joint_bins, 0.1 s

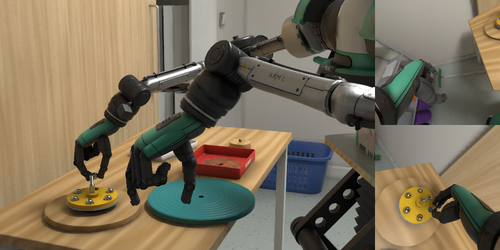R joints 63 53 -73 91 46 -54 45, 582 -250 879, -2 -1 -100, 100 2 -2, 11, tips 15 33 124, 24 60 126, 6 59 125, -10 43 57, -22 42 52. L joints 63 71 -64 136 47 -77 65, 422 199 1000, 0 0 -100, -100 0 0, 40, tips 15 -9 124, 15 -85 126, 6 -44 74, -10 -40 66, -21 -39 60. Torso joints 307. Base. Camera 416 921 1292, -5 -97 -25, -100 5 -1

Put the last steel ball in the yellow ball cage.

126 127 128 126 126 130 129 0 128 128 128 128 128 128 128 128 128 128 128 128 128 128 128 128 128 128 128 128 128 128 108 128 128 128 128 128 128 128 128 128 128 128 128 128 128 128 128 128 128 128
